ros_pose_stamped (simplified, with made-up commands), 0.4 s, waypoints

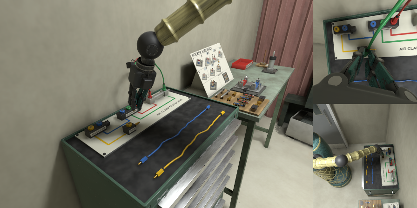R 899 -110 141, 31 8 -95, -41 -89 -21, 13. Base. Camera 427 380 486, 53 -71 -47, -81 -59 -3
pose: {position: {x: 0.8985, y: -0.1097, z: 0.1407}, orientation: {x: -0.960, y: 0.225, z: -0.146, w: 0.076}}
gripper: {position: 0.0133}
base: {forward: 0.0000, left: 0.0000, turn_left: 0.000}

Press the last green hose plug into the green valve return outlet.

pose: {position: {x: 0.9412, y: -0.1533, z: 0.1419}, orientation: {x: -0.931, y: 0.092, z: -0.353, w: 0.008}}
gripper: {position: 0.0000}
base: {forward: -0.0001, left: 0.0000, turn_left: 0.000}
